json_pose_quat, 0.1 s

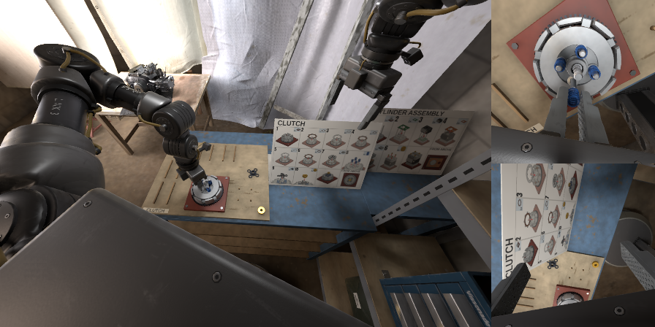R 590 -66 402, 0 0 -100, -71 -70 0, 110. L 346 333 126, 0 0 -100, -42 -91 0, 14. Base. Head 24 52. Camera 119 31 671, 56 25 -79, 41 -91 0
{"right": {"position": [0.590, -0.066, 0.402], "rotation": [0.000, -0.923, 0.384, 0.000], "gripper": 0.110}, "left": {"position": [0.346, 0.333, 0.126], "rotation": [0.001, 0.977, -0.214, 0.000], "gripper": 0.014}, "base": [0.000, 0.000, 0.000], "head": [0.418, 0.907]}

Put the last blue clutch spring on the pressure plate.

{"right": {"position": [0.591, -0.066, 0.402]}, "left": {"position": [0.346, 0.332, 0.115], "gripper": 0.000}}
